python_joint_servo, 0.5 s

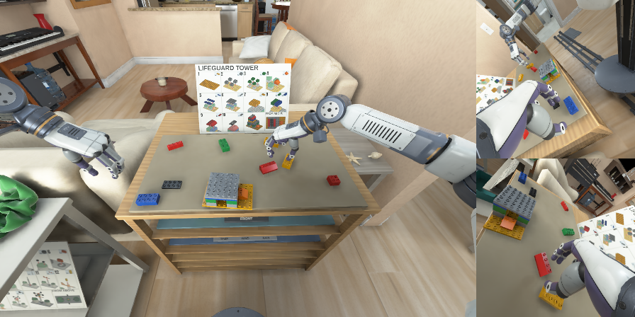R joints 81 47 -81 93 100 -59 -27, 578 -146 91, 0 0 -100, 38 92 0, 44, tips 15 17 125, 24 76 126, 6 77 125, -10 40 66, -21 39 59. L joints 67 77 -54 101 122 -89 -65, 438 353 164, 0 0 -100, 0 100 0, 43, tips 15 -18 124, 24 -76 126, 7 -76 125, -10 -40 66, -21 -40 59. Torso joints 606. Base. Head 0 45. Camera 131 0 520, 71 0 -71, 0 -100 0
right.servo_j([1.420, 0.827, -1.419, 1.625, 1.745, -1.021, -0.465])
right.gripper.move(0.044)
right.move_thumb(0.015, 0.017, 0.125)
right.move_index(0.024, 0.076, 0.126)
right.move_middle(0.006, 0.077, 0.125)
right.move_ring(-0.010, 0.040, 0.066)
right.move_little(-0.021, 0.039, 0.059)
left.servo_j([1.168, 1.351, -0.945, 1.759, 2.128, -1.551, -1.128])
left.gripper.move(0.043)
left.move_thumb(0.015, -0.018, 0.124)
left.move_index(0.024, -0.076, 0.126)
left.move_middle(0.007, -0.076, 0.125)
left.move_ring(-0.010, -0.040, 0.066)
left.move_little(-0.021, -0.040, 0.059)
torso.move(0.606)
base.move(0.000, 0.000, 0.000)
head.move(0.001, 0.785)

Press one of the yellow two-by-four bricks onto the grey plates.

right.servo_j([1.388, 0.843, -1.392, 1.479, 1.760, -1.026, -0.553])
right.gripper.move(0.041)
right.move_thumb(0.015, 0.018, 0.124)
right.move_index(0.024, 0.075, 0.125)
right.move_middle(0.006, 0.076, 0.126)
right.move_little(-0.021, 0.039, 0.060)
left.move_thumb(0.015, -0.017, 0.124)
left.move_index(0.025, -0.076, 0.126)
left.move_middle(0.007, -0.075, 0.125)
